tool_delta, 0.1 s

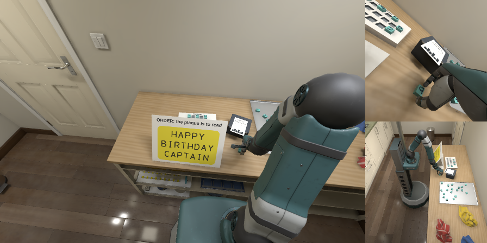R 330 723 396, 0 100 -5, 37 5 93, 18, tips 15 24 124, 15 70 125, 6 43 69. Base. Camera 747, 0 77 64, 100 0 0

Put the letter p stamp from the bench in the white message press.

R500500500500500500500t500500500i500499500m500500503 B500500500
